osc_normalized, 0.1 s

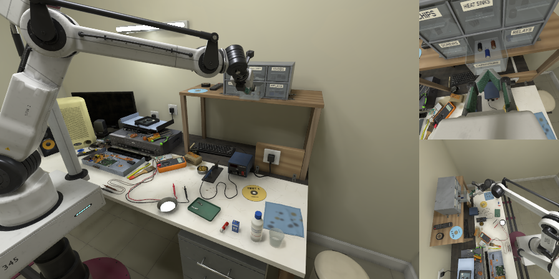R 618 682 471, 1 82 -58, 100 0 0, 0. Camera 841 -200 664, -39 81 -43, 91 42 -2

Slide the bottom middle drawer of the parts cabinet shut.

[-0.003, 0.086, -0.001, 0.000, 0.000, 0.000, 1.00]
